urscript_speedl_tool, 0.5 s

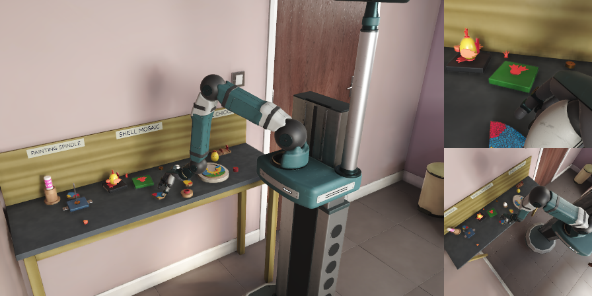R -278 888 1478, -57 78 -24, -39 0 92, 34, tips 15 13 125, 15 81 126, 7 44 74. Base. Camera 924, 0 42 91, 100 0 0

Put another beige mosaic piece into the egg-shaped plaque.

speedl(in_tool([-0.013, 0.000, 0.034, 0.01, 0.02, 0.01]), a=5)
rq_move(163)
set_thumb([0.000, 0.000, 0.000])
set_index([0.000, 0.000, 0.000])
set_middle([0.000, 0.000, 0.000])
set_base([0.000, 0.000, 0.000])
